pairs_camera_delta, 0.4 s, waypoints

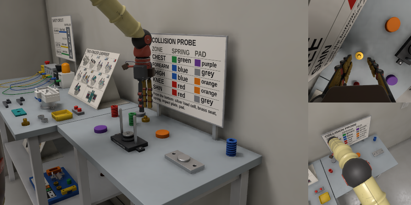R -42 12 1194, 3 96 28, -33 28 -90, 54. Camera 422, -3 -96 -28

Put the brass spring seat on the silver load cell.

position x=+6 y=+49 z=+14 rotation rx=+0.3 ry=+0.1 rz=-0.2
